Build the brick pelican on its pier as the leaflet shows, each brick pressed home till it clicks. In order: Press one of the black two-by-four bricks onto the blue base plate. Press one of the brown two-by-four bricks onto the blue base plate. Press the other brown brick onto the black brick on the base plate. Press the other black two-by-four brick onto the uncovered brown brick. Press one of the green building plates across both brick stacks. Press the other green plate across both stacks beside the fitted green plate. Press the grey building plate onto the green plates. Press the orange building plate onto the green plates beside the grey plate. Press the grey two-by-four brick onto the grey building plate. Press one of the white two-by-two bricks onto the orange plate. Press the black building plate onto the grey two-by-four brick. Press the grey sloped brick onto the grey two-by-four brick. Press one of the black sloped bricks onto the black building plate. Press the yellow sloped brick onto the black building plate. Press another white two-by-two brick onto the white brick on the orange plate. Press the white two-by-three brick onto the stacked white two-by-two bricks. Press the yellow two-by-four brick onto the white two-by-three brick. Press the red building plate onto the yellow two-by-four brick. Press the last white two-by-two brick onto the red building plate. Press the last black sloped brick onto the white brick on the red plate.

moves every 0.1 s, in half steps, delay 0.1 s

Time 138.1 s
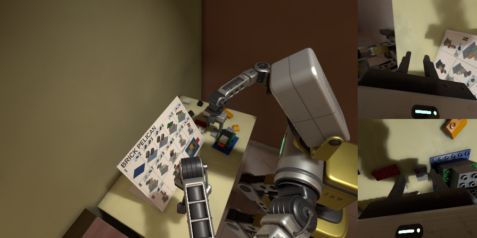C547 R532703416500600500582500443064e593642455 L499670311500600500418500558033e511632242

R498522502
R500514500
hold
hold
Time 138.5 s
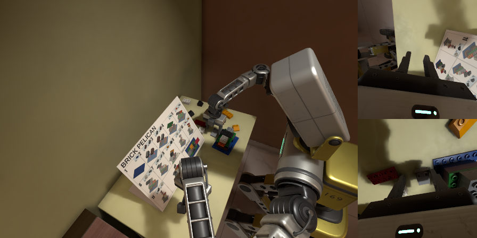C547 R532708416500600500582500443064e592645454 L499670311500600500418500558033e511632242

R500500500500500500460
R500500500500500500460
R500500500500500500460
R500500500500500500490
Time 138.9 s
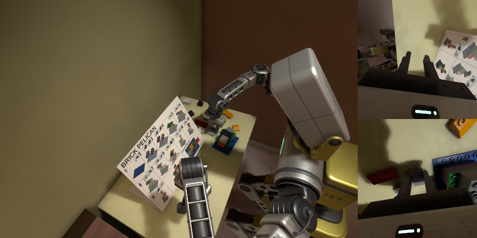C547 R532708416500600500582500443030e592645454 L499670311500600500418500558033e511632242

R500500500500500500490
R500500500500500500490
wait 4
R500488500500494500500
R500478500500486500500
R500470500500472500500
R500470500500458500500
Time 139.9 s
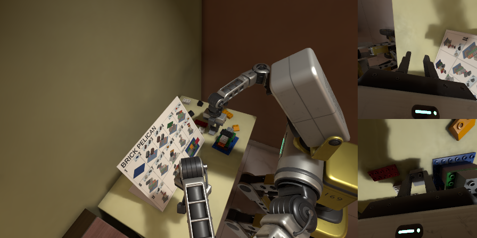C547 R532705416500600500586500449030e593644454 L499670311500600500418500558033e511632242

R500468500500446500500
R500468500500438500500e502482500
R502466498500436500500e502482500
R502468498500434500500e502486500
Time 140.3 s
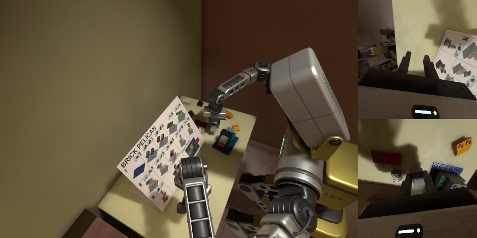C547 R532698416500600500599500487030e593641454 L499670311500600500418500558033e511632242

R502470498500434500500e504484500
R502470498500434500500e504486500
R504470496500434500500
R504470496500436500500
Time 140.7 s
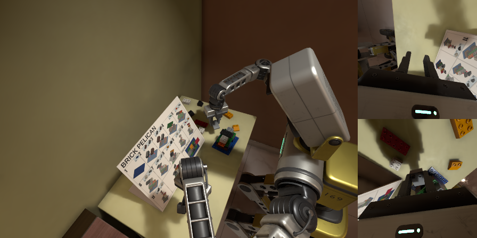C547 R532691416500600500594500535030e593638454 L499670311500600500418500558033e511632242

R506472497500436500500
R507472495500434500500
R509474493500434500500
R509476493500434500500
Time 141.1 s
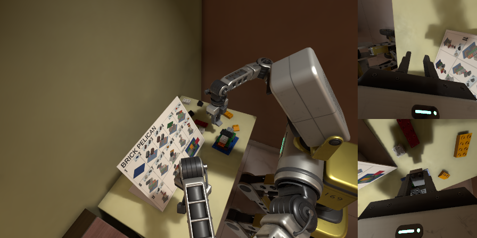C547 R534685415500600500567500574030e594636454 L499670311500600500418500558033e511632242

R511478491500434500500
R515480489500434498500
R519484486500434500500
R522492484500436500500
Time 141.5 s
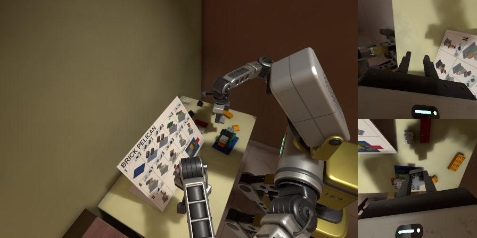C547 R536681413500600500525500597030e594635455 L499670311500600500418500558033e511632242

R524498482500436500500e510494503
R524500482500434500500e508500503
R524502482500434500500e506504503
R524506482500434498500
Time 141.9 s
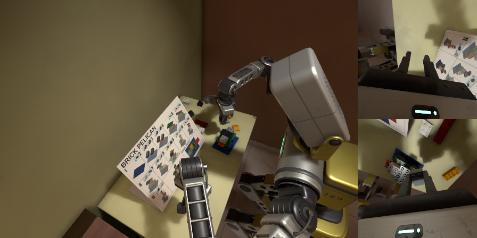C547 R541680409499600500477500597030e596635455 L499670311500600500418500558033e511632242

R526508480500436498500
R526510480498436500500
R524510482498442500500
R522512484500450500500
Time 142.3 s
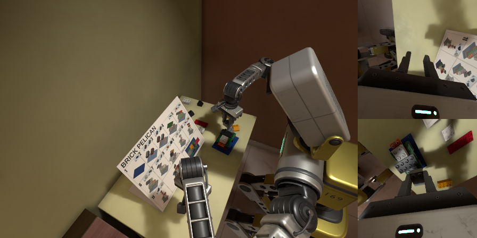C547 R547682405500600500435500576030e597637456 L499670311500600500418500558033e511632242

R515510487500464500500
R509506493500478500500
R504504496500490500500
hold
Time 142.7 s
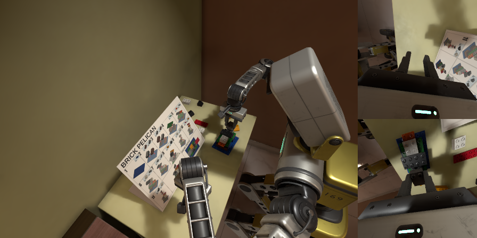C547 R550683403500600500419500559030e598638456 L499670311500600500418500558033e511632242

R500500500
hold
R500502502
R500512502
R500522502
R500518500
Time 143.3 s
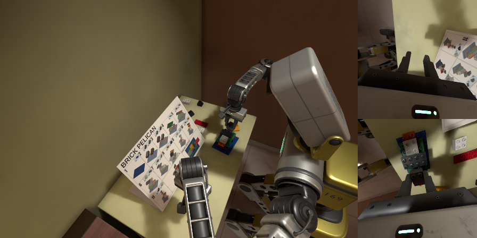C547 R550685403500600500419500559030e598639456 L499670311500600500418500558033e511632242

R500508498
R500506498
R500506500
R500504500
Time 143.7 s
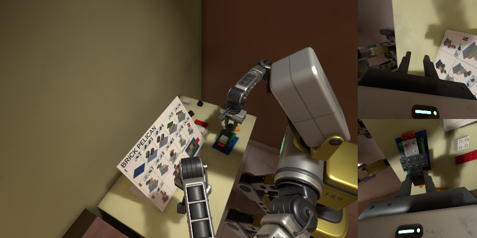C547 R550687403500600500419500559030e598640456 L499670311500600500418500558033e511632242

hold
hold
R500508500
R500516500
R500522500
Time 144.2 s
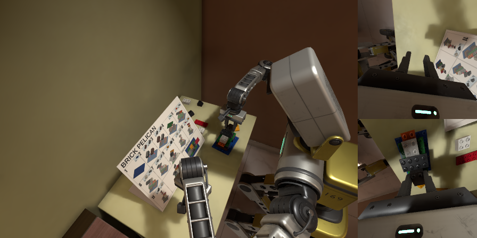C547 R550688403500600500419500559030e598641456 L499670311500600500418500558033e511632242

R500526500500500498500
R500530500500500496500
R500532500
R500532502500500500500
R502530502500500504500
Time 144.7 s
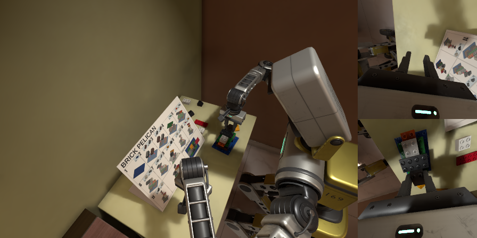C547 R550689403500600500419500559030e598641456 L499670311500600500418500558033e511632242

R500518502e510498503
R500504500500500500500e504494502
R500500500500500498500
hold
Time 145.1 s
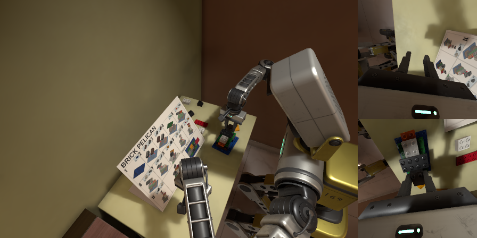C547 R550689403499600500419499559030e598640456 L499670311500600500418500558033e511632242

hold
hold
R500500500500500500510
R500500500500500500509
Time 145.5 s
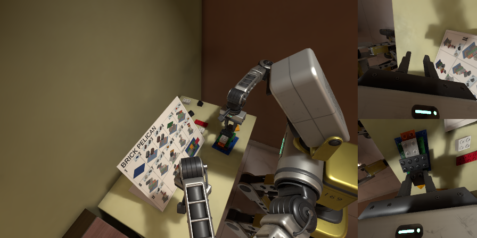C547 R550689403499600500419499559030e598640456 L499670311500600500418500558033e511632242

hold
hold
R500498500
R500486502
R500472504
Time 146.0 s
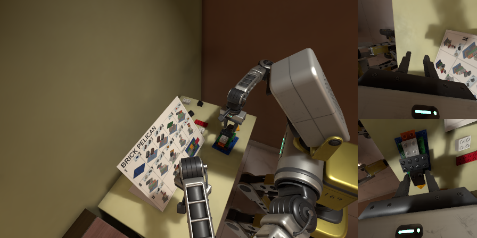C547 R550688403499600500419500559039e598640456 L499670311500600500418500558033e511632242

R495458512500508500500
R488452525500518500500
R475458554500530500500
R464468579500540500506
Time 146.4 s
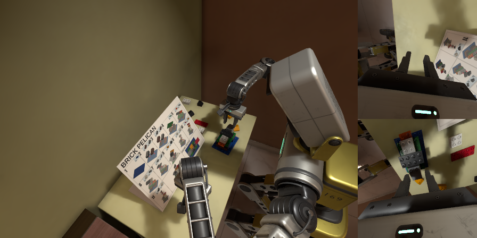C547 R549680405499600500423499564039e599637456 L499670311500600500418500558033e511632242

R457480594500548498500
R454490600500552500500
R452498602500554500500
R452504602500556500500e498498500
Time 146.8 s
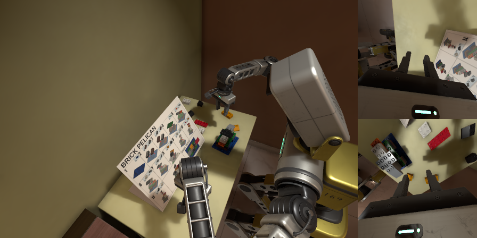C547 R540675424500600500448500585045e602636457 L499670311500600500418500558033e511632242

R452514602502558500500e488498497
R452524600502558500500
R455538596502558500500
R455546594502556500500 L500500500
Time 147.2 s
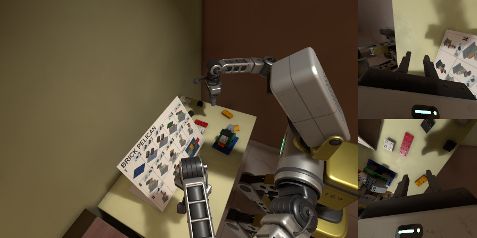C547 R530678445500600499487501599045e600636457 L499670311500600500418500558033e511632242

R457556588502554500500
R460564581502550500500
R465566569502542502500
R473560556502534502500
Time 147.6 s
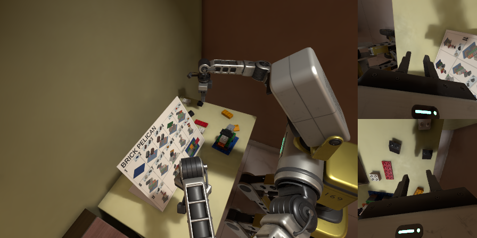C547 R521689464501600499527501596045e592640454 L499670311500600500418500558033e511632242

R480548540502524500500
R486534525502516500500
R491518511
hold
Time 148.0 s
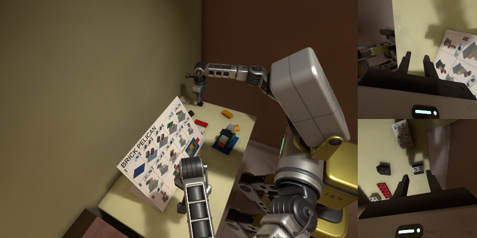C547 R517699473500600499545500589045e585645451 L499670311500600500418500558033e511632242

hold
hold
R502508500
R502516500
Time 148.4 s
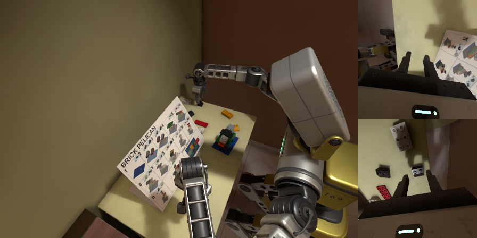C547 R516700474500600500546500589045e585645451 L499670311500600500418500558033e511632242

R502520500
R502518500
R502514500
R500510500
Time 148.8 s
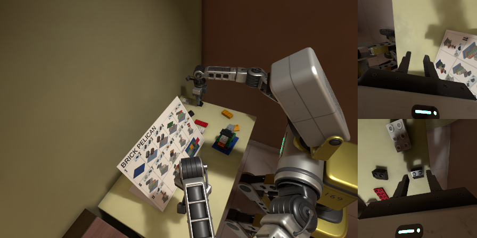C547 R517703474500600500546500589045e585646451 L499670311500600500418500558033e511632242

hold
R500502500
R500502500500498500460
R500500500500498500460
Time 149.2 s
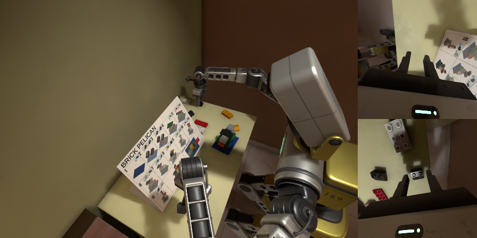C547 R517704474500600500545500589045e585647451 L499670311500600500418500558033e511632242

R500500500500500500460
R500500500500500500490
R500500500500500500490
R500500500500500500490
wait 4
R500484500500496500500
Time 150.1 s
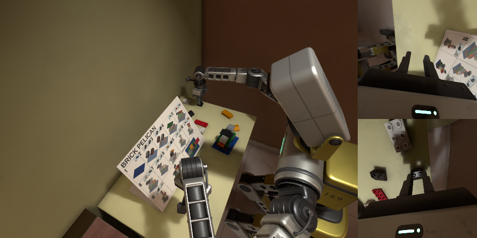C547 R517705474500600500545500589024e585647451 L499670311500600500418500558033e511632242

R500468498500488500500
R501446494500470500500
R505434488500452500500
R508426479500440500500
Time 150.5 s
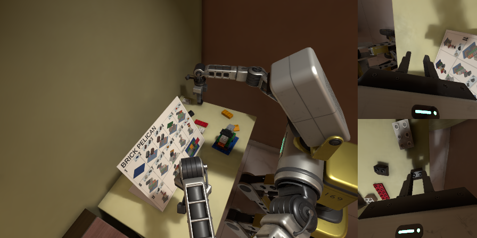C547 R517698473500600500535500594024e586644451 L499670311500600500418500558033e511632242

R511428467500436500500
R514438457500434500500
R517448449500432500500
R519460446498432498500
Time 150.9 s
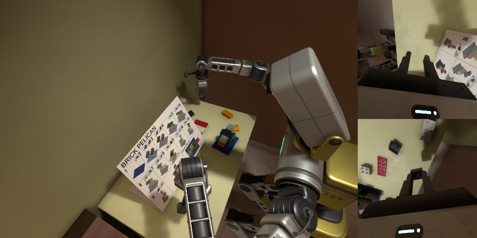C547 R519683467499600501490499599024e590638453 L499670311500600500418500558033e511632242

R520466442498434498500
R520476440498434500500
R520480438500434500500
R522486438500434500500e516492506
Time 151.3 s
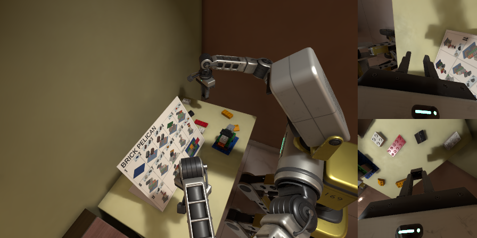C547 R523676455500600500443500582024e594636455 L499670311500600500418500558033e511632242

R522490436500434498500e512492503
R522494436498434498500e512498503
R520498436498434498500e504500500
R520498436500434500500
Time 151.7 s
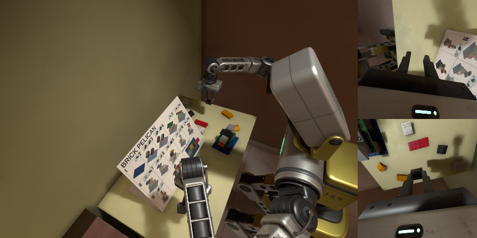C547 R528674441500600500411500546024e597635455 L499670311500600500418500558033e511632242

R520500436500434500500
R522500436498434500500
R522502434498432500500
R523502430500432500500
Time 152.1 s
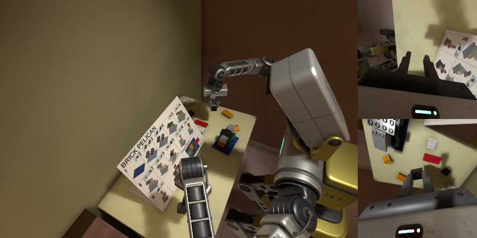C547 R533673428500600500400500499024e597635456 L499670311500600500418500558033e511632242

R523502430500434500500
R525504428500434498500
R525506426498436498500e479496492
R525508428498440500500
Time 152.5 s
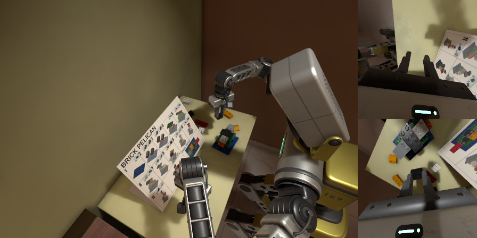C547 R538674413500600501413500451024e594636454 L499670311500600500418500558033e511632242

R522510436500448500500
R514514455500464500500
R509514473498478500500
R503508488498490500500
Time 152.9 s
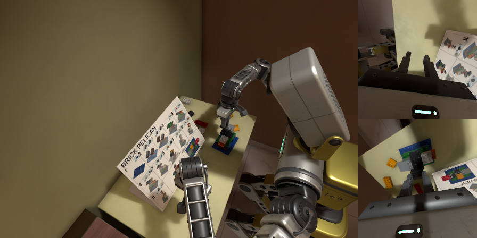C547 R542676399500600501437500422024e589636452 L499670311500600500418500558033e511632242

R500502496500496500500
hold
R500500502
hold
hold
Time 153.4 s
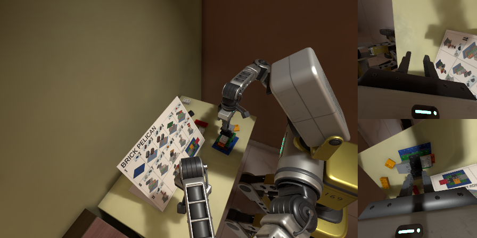C547 R543677398500600500441500419024e589636452 L499670311500600500418500558033e511632242

R500508500
R500518500
R500524500
R500522500
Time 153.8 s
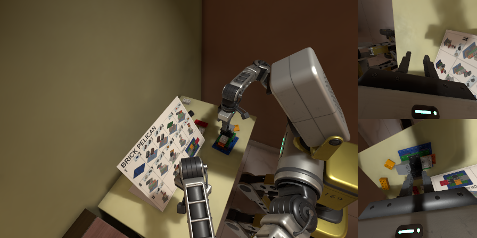C547 R543680398500600500441500419024e589637452 L499670311500600500418500558033e511632242

R500514500
R500506502
R500506502
R500506500
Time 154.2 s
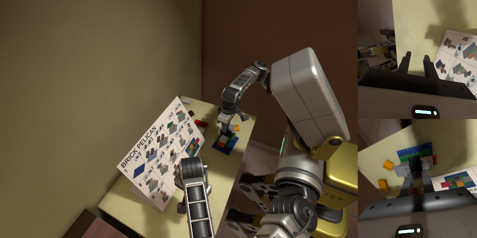C547 R543682398500600500441500419024e589639453 L499670311500600500418500558033e511632242

R500504500
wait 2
R502500500
R502496500
R500496498
R500498498500498500500
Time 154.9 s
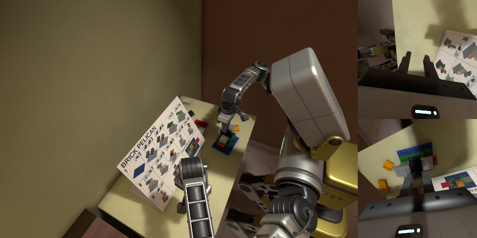C547 R543682398500600500441500419024e589639453 L499670311500600500418500558033e511632242

R500504498
R500506500
hold
hold
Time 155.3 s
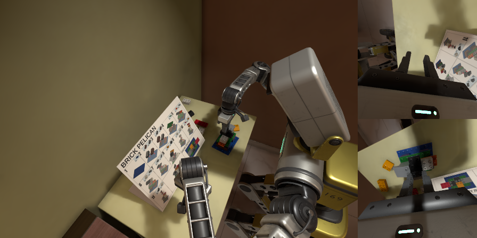C547 R543683398500600500442500419024e589639453 L499670311500600500418500558033e511632242

hold
R500508500
R500516500
R500522500500500498500
R500526500
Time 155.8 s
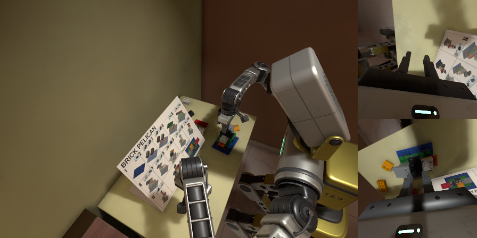C547 R543684398499600500442500419024e589640453 L499670311500600500418500558033e511632242

R500530500500500496500
R500532500
R502534500500500500500
R502530500500500504500
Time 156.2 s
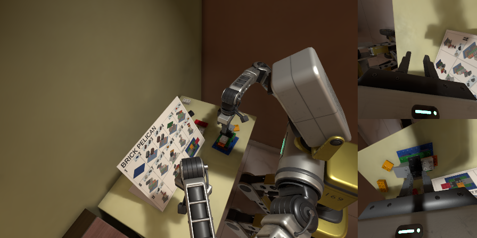C547 R543684398500600500442500419024e589640452 L499670311500600500418500558033e511632242

R502518500
R502504500498500496500
R502502500
hold
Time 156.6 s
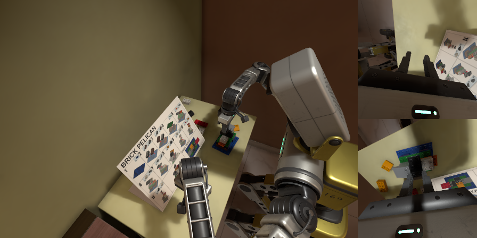C547 R543684398499600500442500419024e589640453 L499670311500600500418500558033e511632242

R500500500
hold
R500500500500500498510
hold
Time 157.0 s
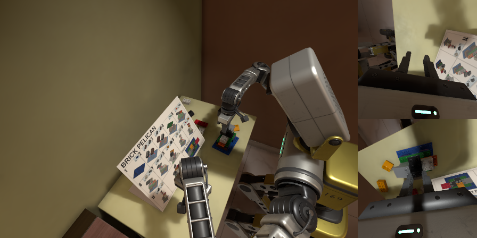C547 R543684398500600500442500419024e589640453 L499670311500600500418500558033e511632242

R500500500500500500500
hold
R500498500
R500488500500502500500
R504474504500506500500
R515462515500516500500
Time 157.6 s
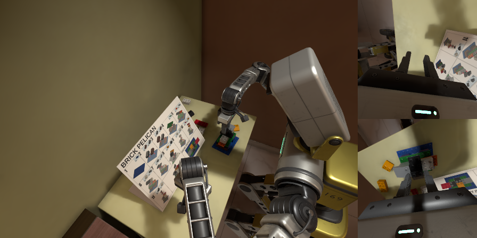C547 R543683398500600500441500419034e589640453 L499670311500600500418500558033e511632242

R529456531500528500511
R547464551500540500500e572478525
R562482566500546500500
R564510568500550500500
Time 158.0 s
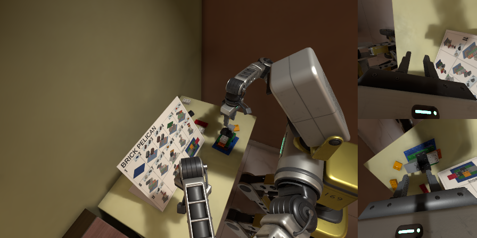C547 R549675404500600500427500432045e597635456 L499670311500600500418500558033e511632242

R556536562500550498500
R544566548500550498500
R531584535502550500500
R518586520502544500500
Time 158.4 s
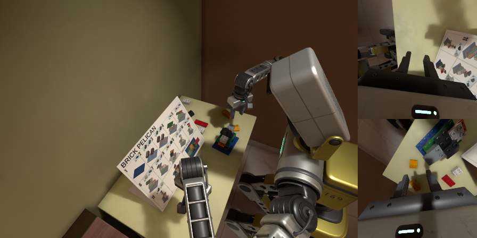C547 R561681417500600500407500463045e617640460 L499670311500600500418500558033e511632242

R509574509500534500500
R504554502500522500500
R502536502500514500500
R500518500
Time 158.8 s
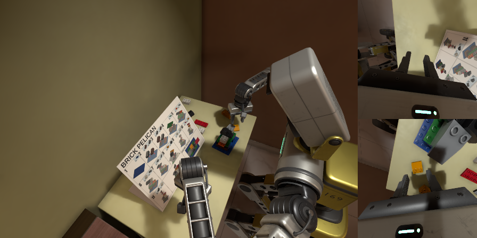C547 R563697420500600500401500488045e623646460 L499670311500600500418500558033e511632242

R500506500500502500500
hold
hold
R500508500
R498516500
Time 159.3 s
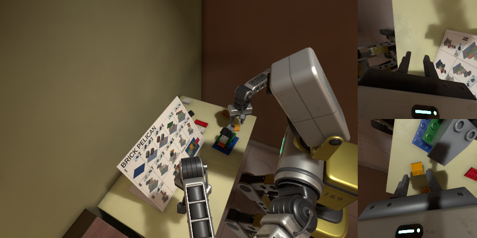C547 R564699420500600500400500491045e623647460 L499670311500600500418500558033e511632242

R498520500
R500518500
R500514500
R500510500500502500500
